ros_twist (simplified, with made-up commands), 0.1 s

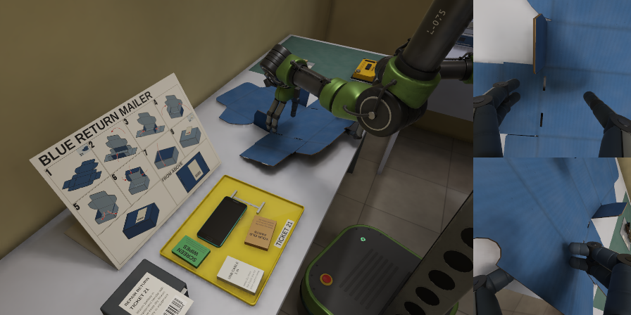R 354 -68 39, 61 -6 -79, 69 -44 57, 44, tips 0 -31 130, 12 30 130, -12 30 131. L 481 94 62, 1 1 -100, 7 -100 -1, 99, tips 0 59 146, 12 -58 147, -12 -58 147. Base. Camera -49 808 667, 54 -52 -66, -68 -73 1

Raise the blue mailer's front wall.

right_twist: {linear: {x: 0.000, y: 0.000, z: 0.000}, angular: {x: 0.00, y: 0.00, z: 0.00}}
right_gripper: {position: 0.044}
right_thumb: {thumb_x: 0.000, thumb_y: 0.000, thumb_z: 0.000}
right_index: {index_x: 0.000, index_y: 0.000, index_z: 0.000}
right_middle: {middle_x: 0.000, middle_y: 0.000, middle_z: 0.000}
left_twist: {linear: {x: 0.003, y: 0.001, z: -0.116}, angular: {x: 0.00, y: 0.00, z: 0.00}}
left_gripper: {position: 0.100}
left_thumb: {thumb_x: 0.000, thumb_y: 0.000, thumb_z: 0.000}
left_index: {index_x: 0.000, index_y: 0.000, index_z: 0.000}
left_middle: {middle_x: 0.000, middle_y: 0.000, middle_z: 0.000}
cmd_vel: {linear: {x: 0.000, y: 0.000}, angular: {z: 0.00}}
